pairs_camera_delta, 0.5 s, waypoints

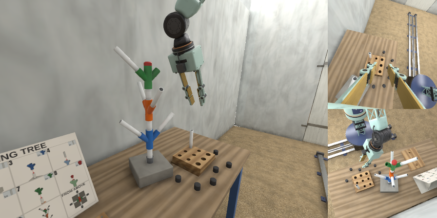R 159 -45 730, 33 81 49, 77 7 -63, 44. Camera 534, 1 -96 -27

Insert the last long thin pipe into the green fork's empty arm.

position x=+13 y=+95 z=+168 rotation rx=-11.0 ry=+10.4 rz=+23.3
